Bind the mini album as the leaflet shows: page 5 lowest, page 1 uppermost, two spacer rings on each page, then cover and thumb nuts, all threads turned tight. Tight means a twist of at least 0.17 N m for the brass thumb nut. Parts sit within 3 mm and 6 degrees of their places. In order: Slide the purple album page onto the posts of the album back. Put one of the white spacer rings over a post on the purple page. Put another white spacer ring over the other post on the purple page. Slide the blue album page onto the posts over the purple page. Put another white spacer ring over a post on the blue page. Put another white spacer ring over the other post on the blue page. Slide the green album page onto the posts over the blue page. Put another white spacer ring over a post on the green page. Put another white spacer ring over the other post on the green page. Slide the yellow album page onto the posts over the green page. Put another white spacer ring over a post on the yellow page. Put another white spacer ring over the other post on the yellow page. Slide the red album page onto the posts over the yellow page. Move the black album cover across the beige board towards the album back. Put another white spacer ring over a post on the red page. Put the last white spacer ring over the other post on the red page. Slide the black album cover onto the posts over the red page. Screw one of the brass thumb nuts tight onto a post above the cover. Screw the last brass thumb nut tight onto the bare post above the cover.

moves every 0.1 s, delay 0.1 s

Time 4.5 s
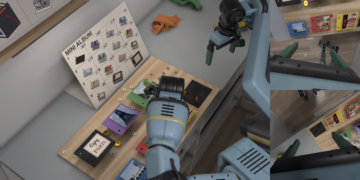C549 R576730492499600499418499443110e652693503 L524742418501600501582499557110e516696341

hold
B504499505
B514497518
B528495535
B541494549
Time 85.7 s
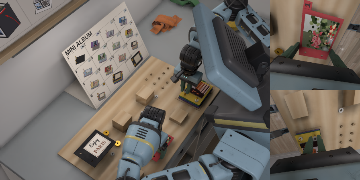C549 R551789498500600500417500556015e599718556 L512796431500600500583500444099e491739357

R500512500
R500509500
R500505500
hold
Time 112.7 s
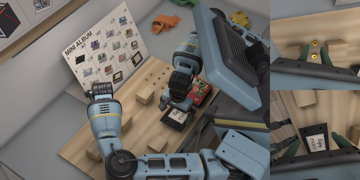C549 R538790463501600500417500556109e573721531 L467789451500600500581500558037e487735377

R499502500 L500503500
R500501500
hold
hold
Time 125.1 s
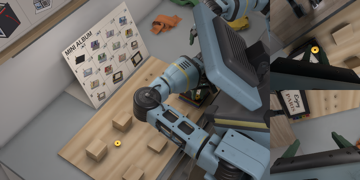C549 R572767543500600501418500557110e645722569 L563788491500600500400500492024e507735439

L501500500499554500500
L501500500499534500500
hold
hold
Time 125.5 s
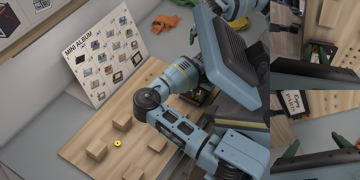C549 R572767543500600501418500557110e645722569 L563789491500600500420500561024e507736439

hold
L501500500500476499510e500496500
L500501500501451499506
L499500500501441500500
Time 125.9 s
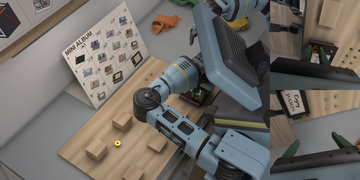C549 R572767543500600501418500557110e645722569 L564789491500600500413500550032e507735439

L500499500501441500500e499497499
L500499500501442500500
L500500500501442500500
L501500500501442500500e499496499
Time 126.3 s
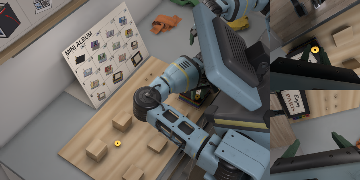C549 R572767543500600501418500557110e645722569 L564788491500600500407500464030e507734439

L501499500501442500500
L500499500501441500500
L500500500501441500500e500497500
L500500500501442500500
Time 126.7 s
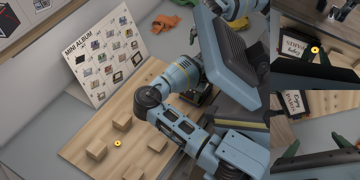C549 R573767543500600501418500557110e645722569 L564788491500600500469500405030e507733439

L500500500501442500500e500493499
L500500500501442500500
L500500500501442500500
L500501500502441499500e499498499
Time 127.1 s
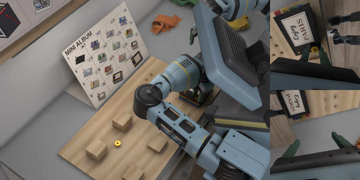C549 R572767543500600501418500557110e645721569 L564788491500600500554500416030e507731439

L500500500502441500500
R500499500 L500499500501442500500e501493500
L500499500501442499500
L500501500501442499500
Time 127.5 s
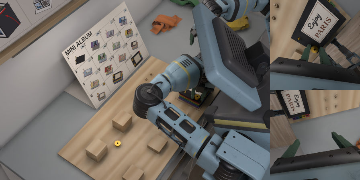C549 R572767543500600501418500557110e645722569 L564788491500600500600500500030e507729439

L500501500501442500500e501494500
L500500500501441500500
L500500500501442500500
L499501500501442499500e500494500
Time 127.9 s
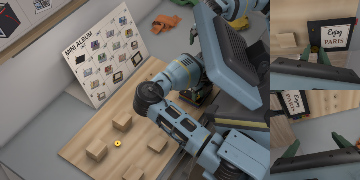C549 R572767543500600501418500557110e645721569 L564788491500600500571500570030e508727439

L499500500501442500500
L500499499501442500500
L501499500501450500485
L500500500500490500500e501496500
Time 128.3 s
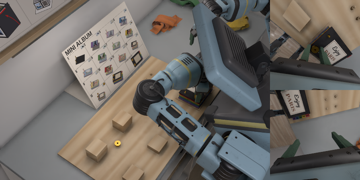C549 R572767543500600501418500557110e645722569 L564788491500600500491500600030e508725439

L500500500500535500500
L500500500499555500500
L500500500499558500500
L500500500499559500500e499506500
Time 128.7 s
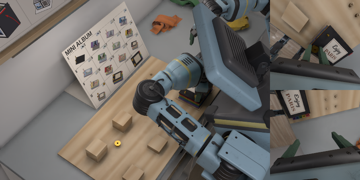C549 R572767543500600501418500557110e645722569 L564788491500600500519500598024e508726439

L500500500499559500500
L500501500498558501500
L500501500498558501500
L501500500499559501500e500504501
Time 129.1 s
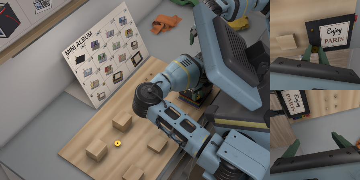C549 R572767543500600501418500557110e645722569 L564788491500600500593500537024e507729439

L501500500499559500500
L501500500499559500500e501502501
L501500500499559500500
L501500500499559500500
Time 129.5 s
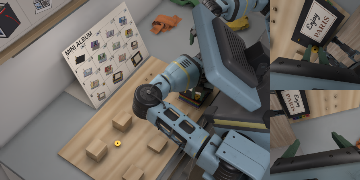C549 R572767543500600501418500557110e645722569 L564788491500600500592500460024e507730439

L501500500499559500500
L501500500499558501500e502502502
L501500500499558501500
L501500499498559500500
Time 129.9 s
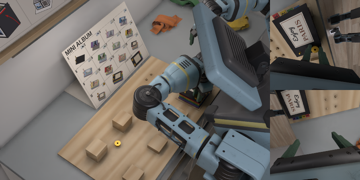C549 R572767543500600501418500557110e645722569 L563789491500600501527501404024e507732439

L501500499498559500500
L501500499498559500500e501501501
L501500499498559500500
L501500499499558500500
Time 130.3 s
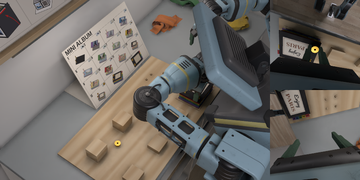C549 R572767543500600501418500557110e645721569 L564789491500600500442500419024e507734439

L501501499499558500500
L501501499499559500500e501499501
L501501499498559500500
L500501499498559501500
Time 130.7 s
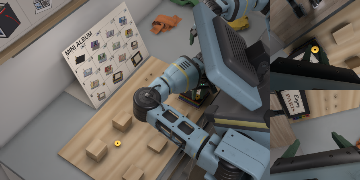C549 R572767543500600500418500557110e645722569 L564789491500600501400500494024e507734439

L500500499499555501500
L501500499499534500500
hold
L501500499500502500500
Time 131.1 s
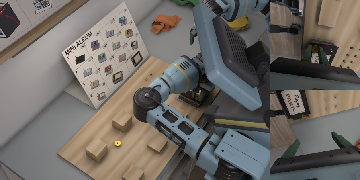C549 R572767543500600500418500557110e645722569 L564789491500600500422500562024e507735439

hold
L500501500500496500510
L500501500500475499507
L500500500501452499500e499497499
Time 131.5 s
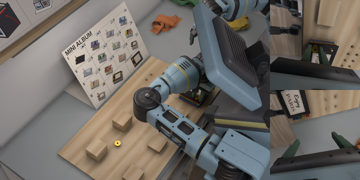C549 R572767543500600501418500557110e645722569 L564789491499600500422499562031e507736439

L500500500501443500500
L500500500501442500500
L500499500501441500500e499497499
L499499500501441500500
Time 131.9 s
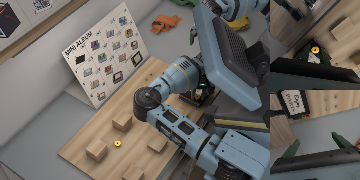C549 R573767543500600501418500557110e645722569 L564789491500600500401500488031e507735439

L500500500501442500500e499496499
L500500500501442499500
L500499500501441500500
L500500500501441500500e501494500
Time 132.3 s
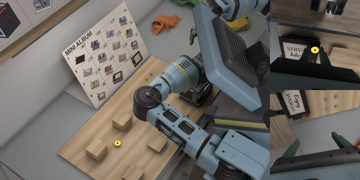C549 R573767543500600501418500557110e645722569 L564789491500600500447500415031e507734439

L500500500501442500500
L500500500501442500500
L500501500501441500500e500497500
L500500500501441500500
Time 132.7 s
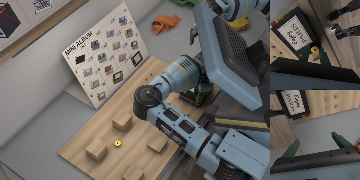C549 R573767543500600501418500557110e645721569 L564789491500600500533500405031e507732439

L500500500501442500500
L500499500502442500500e500494499
L500500500502441500500
L500500500501441499500e499496499
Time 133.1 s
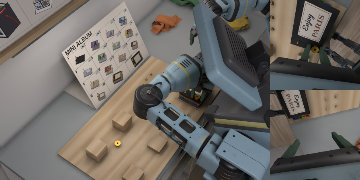C549 R572767543500600501418500557110e645721569 L564788491500600500594500466031e507730439

L500501500501441499500
L500499500501442500500e501494500
L500499500501442500500
L500501499501441500500e501495500
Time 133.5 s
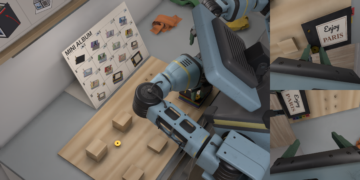C549 R572767543500600501418500557110e645722569 L564788491500600500579500561031e508728439

L500501500501441500500
L500500500501442500500e501493500
L500500500502442499500
L500499500502450500486
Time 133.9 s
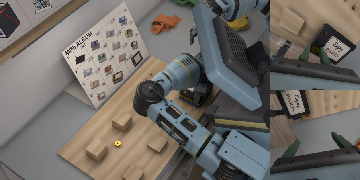C549 R572767543500600500418500557110e645722569 L564789491500600500502500600031e508725439

L500500500500491500500e501496500
L500500500499535500500
L500501499499555500500
L500501499499558500500
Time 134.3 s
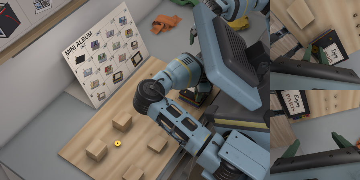C549 R572767543500600501418500557110e645722569 L564788491500600500497500600023e508725439

L501501499498559500500
L501501499498559501500e499504500
L501501499498559501500
L500501500498558500500
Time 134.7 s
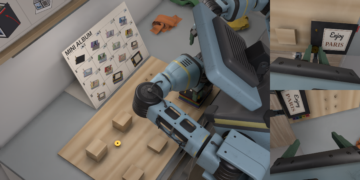C549 R572767543500600501418500557110e645722569 L564789491500600501576500565023e507728439

L500501500498558500500
L501500500499559500500e501501501
L501500500499559501500
L501500499499559501500
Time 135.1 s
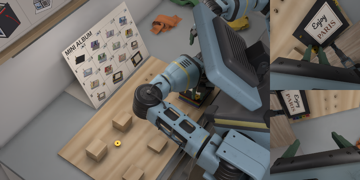C549 R572767543500600501418500557110e645722569 L564789491500600500598500482023e507730439

L500500500499559500500
L500501500498558500500
L501500500498558501500
L501500500499559501500e501500501
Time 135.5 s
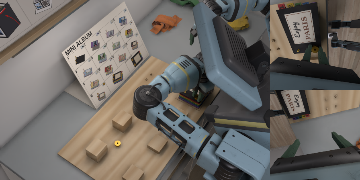C549 R572767543500600501418500557110e645721569 L564789491500600500538500407023e507733439

L501500500499559500500
L501500500498558500500
L501500500498558500500
L501500500499559500500
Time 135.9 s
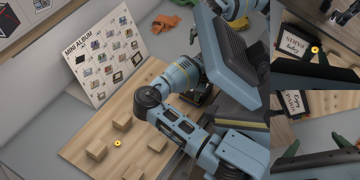C549 R572767543500600501418500557110e645721569 L564789491500600500452500412023e507734439

L501500500499559500500e501501501
L501500500499559500500
L501500500499559500500
L501500500499558500500
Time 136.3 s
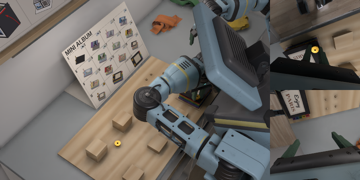C549 R572767543500600501418500557110e645722569 L564789491500600500404500472023e507735439

L501500500498558501500e502500502
L501500500499555501500
L501500500499534500500
L501500500499512499500
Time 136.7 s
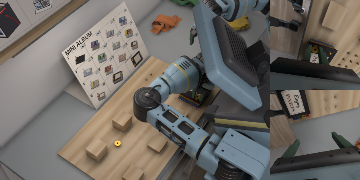C549 R572767543500600501418500557110e645721569 L564789491499600500420499560023e507736439

L501500500500502500500
hold
hold
L500501500500475499510e500497500
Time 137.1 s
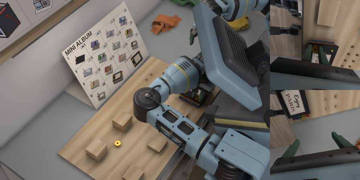C549 R572767543500600501418500557110e645721569 L564789491499600500423499564023e507736439

L500501500501450499508
L500500500501442500500
L500499500501442500500e500498500
L500500500501441500500
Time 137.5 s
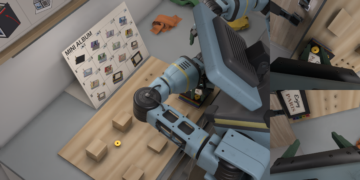C549 R573767543500600501418500557110e645722569 L564789491500600500401500510031e507735439

L500500500501441500500e499496499
L500500500501441500500
L500500500501442500500
L500500500501442500500e499497499
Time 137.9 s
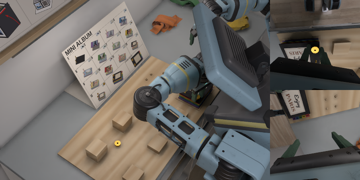C549 R572767543500600501418500557110e645722569 L564789491500600500430500429031e507734439

L500499500501441500500
L500499500501441500500
L500500500501442500500e501495500
L500501500501442500500
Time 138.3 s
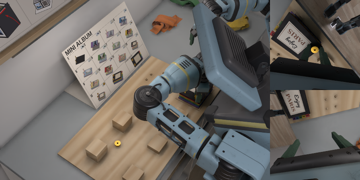C549 R572767543500600501418500557110e645722569 L564789491500600500512500401031e507733439

L500500500501441500500
L500501500501441500500e500496500
L500500500502442500500
L500500500502442500500
